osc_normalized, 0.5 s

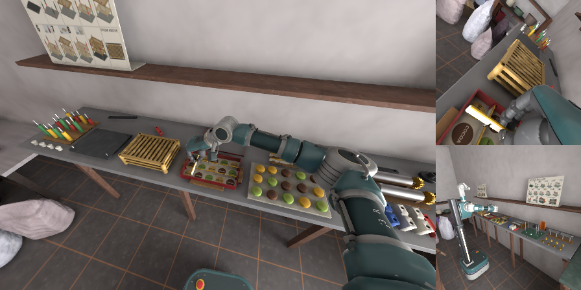R 505 159 53, 5 8 -100, 9 99 9, 0, tips 15 39 124, 24 52 125, 7 52 125, -10 42 56, -22 42 51. Base. Head 9 46. Camera 134 10 543, 69 10 -72, 15 -99 0

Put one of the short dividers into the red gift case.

[0.002, 0.008, -0.005, -0.004, -0.007, -0.006, 1.00, 0.000, 0.000, 0.000, 0.000, 0.000, 0.000, 0.000, 0.000, 0.000, 0.000, 0.000, 0.000, 0.000, 0.000, 0.000, 0.000, 0.000, 0.000, 0.000, 0.000]
